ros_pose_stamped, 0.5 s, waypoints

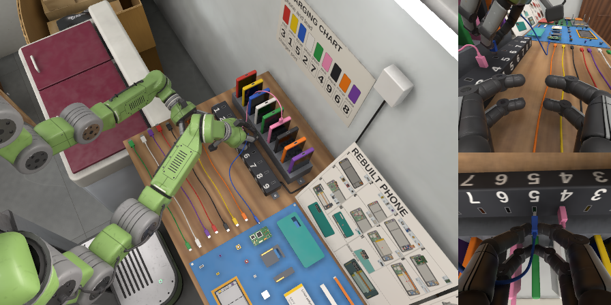R 686 28 86, 64 0 -77, 0 100 0, 2, tips 19 -9 146, 18 9 146, -18 4 147, -18 -5 146. L 557 114 48, 23 -93 -28, -97 -24 0, 24, tips 18 20 131, 18 -20 131, -18 -20 131, -18 20 131. Base. Camera 366 -433 1172, 19 37 -91, 87 -49 -2
right_pose: {position: {x: 0.6860, y: 0.0283, z: 0.0863}, orientation: {x: -0.002, y: 0.941, z: -0.002, w: 0.339}}
right_gripper: {position: 0.0020}
right_thumb: {thumb_x: 0.0188, thumb_y: -0.0085, thumb_z: 0.1460}
right_index: {index_x: 0.0184, index_y: 0.0095, index_z: 0.1458}
right_middle: {middle_x: -0.0184, middle_y: 0.0040, middle_z: 0.1466}
right_ring: {ring_x: -0.0184, ring_y: -0.0050, ring_z: 0.1464}
left_pose: {position: {x: 0.5574, y: 0.1138, z: 0.0481}, orientation: {x: 0.628, y: -0.494, z: 0.473, w: 0.370}}
left_gripper: {position: 0.0240}
left_thumb: {thumb_x: 0.0183, thumb_y: 0.0203, thumb_z: 0.1309}
left_index: {index_x: 0.0184, index_y: -0.0197, index_z: 0.1309}
left_middle: {middle_x: -0.0184, middle_y: -0.0201, middle_z: 0.1309}
left_ring: {ring_x: -0.0184, ring_y: 0.0197, ring_z: 0.1308}
base: {forward: 0.0000, left: 0.0000, turn_left: 0.000}

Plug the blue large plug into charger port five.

right_pose: {position: {x: 0.6866, y: 0.0291, z: 0.0809}, orientation: {x: -0.010, y: 0.940, z: -0.011, w: 0.342}}
right_gripper: {position: 0.0000}
right_thumb: {thumb_x: 0.0187, thumb_y: 0.0216, thumb_z: 0.1267}
right_index: {index_x: 0.0184, index_y: -0.0314, index_z: 0.1153}
right_middle: {middle_x: -0.0184, middle_y: -0.0379, middle_z: 0.1117}
right_ring: {ring_x: -0.0184, ring_y: 0.0370, ring_z: 0.1134}
left_pose: {position: {x: 0.5573, y: 0.1138, z: 0.0482}, orientation: {x: 0.628, y: -0.494, z: 0.473, w: 0.370}}
left_gripper: {position: 0.0241}
left_thumb: {thumb_x: 0.0183, thumb_y: 0.0210, thumb_z: 0.1308}
left_index: {index_x: 0.0184, index_y: -0.0196, index_z: 0.1310}
left_middle: {middle_x: -0.0184, middle_y: -0.0202, middle_z: 0.1308}
left_ring: {ring_x: -0.0184, ring_y: 0.0200, ring_z: 0.1308}
base: {forward: -0.0001, left: 0.0000, turn_left: 0.000}
